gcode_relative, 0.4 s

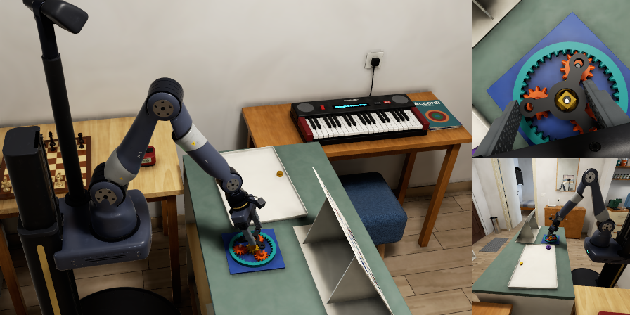R 505 -120 71, 37 -19 -91, -47 -88 0, 72. Base. Camera 140 -1382 1378, 18 77 -61, 98 -21 3

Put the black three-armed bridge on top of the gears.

G91 G1 X-1.3 Y0.3 Z-9.9 A0.0 B0.0 C0.0 S63.1
